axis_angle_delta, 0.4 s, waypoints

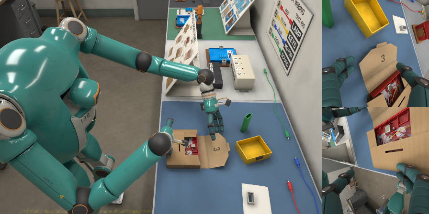R 449 14 86, 4 71 -71, -4 -70 -71, 96, tips 0 -57 146, 12 56 146, -12 56 147. L 638 78 55, 29 -58 -76, -29 -81 51, 96, tips 0 57 146, 12 -56 147, -12 -56 146. Base. Camera 534 -596 881, -13 69 -72, 99 15 -3

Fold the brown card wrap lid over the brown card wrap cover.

right position: 0.2 -0.1 -0.7; rotation: 0.30 0.93 -0.24 2.5; gripper: 10.7; thumb: 0.0 0.0 0.0; index: 0.0 0.3 0.1; middle: 0.0 1.9 -0.5
left position: 0.1 0.0 -0.1; rotation: -0.13 0.76 0.64 0.3; gripper: 9.6; thumb: 0.0 -0.1 0.0; index: 0.0 0.0 0.0; middle: 0.0 0.1 0.1
base: 0.0 0.0 0.0
